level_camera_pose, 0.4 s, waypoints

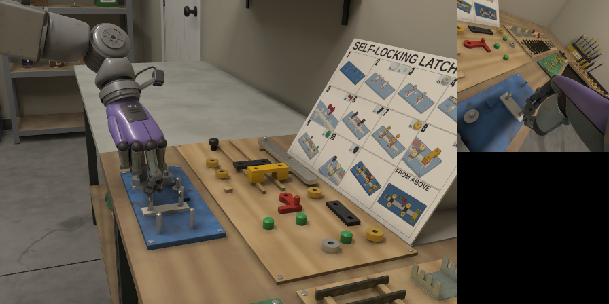R -122 315 690, 0 100 0, 58 0 -82, 17, tips 15 31 121, 24 64 123, 6 63 123, -8 28 65, -17 31 56. Base. Camera 376, 1 35 94, 100 -3 0
R470579422500600500558500418017t500500500i500500500m500500500r500500500l500500500 B500500500

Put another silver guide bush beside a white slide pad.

R470582422501600500558500418003t502511497i499494499m500494498r500500498l500500501 B501500500
